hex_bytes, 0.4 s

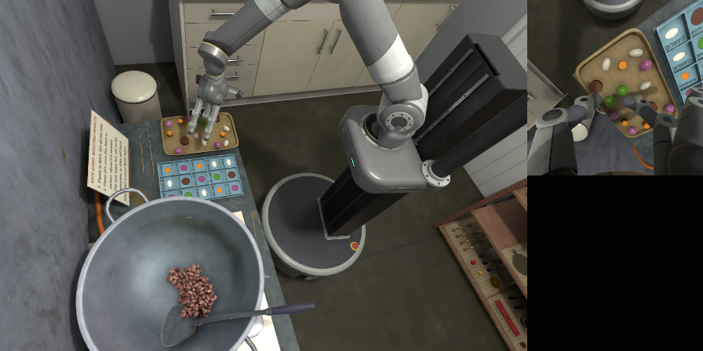R -38 856 737, 0 100 -1, -34 0 -94, 35, tips 0 -36 175, 30 122 160, 0 22 175, -30 122 160. Base. Camera 950, 16 86 49, 98 -18 0

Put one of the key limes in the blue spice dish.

7598F695B8028038CAAEF8007FF81080080D7F280084081580080D7F2800800800
